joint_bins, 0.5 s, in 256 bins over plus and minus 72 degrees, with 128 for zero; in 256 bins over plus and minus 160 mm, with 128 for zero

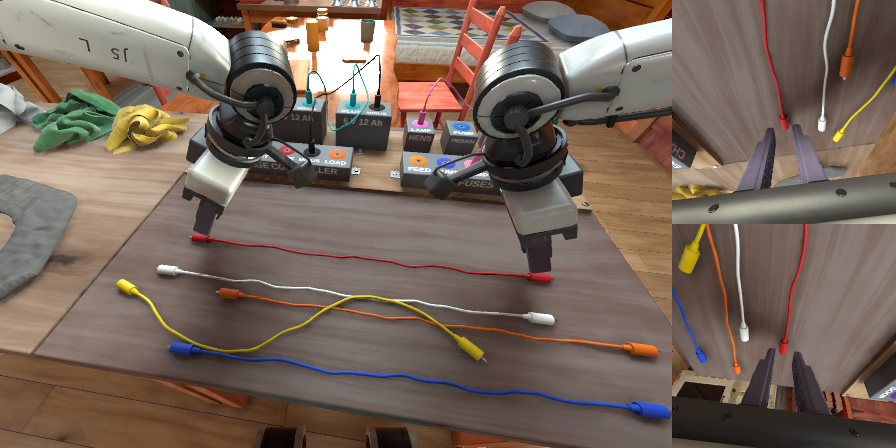R joints 126 37 -123 118 -75 101 -12, 366 -289 64, -7 -52 -85, 99 -14 1, 25. L joints 125 19 -122 105 -76 94 -26, 435 209 64, 8 53 -85, -99 15 0, 25. Torso joints 212. Base. Head 0 49. Camera 148 0 378, 66 0 -75, 0 -100 0

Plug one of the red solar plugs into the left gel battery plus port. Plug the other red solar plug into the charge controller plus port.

121 135 121 134 114 122 126 49 122 134 121 134 117 120 128 50 128 128 128 128 128 128
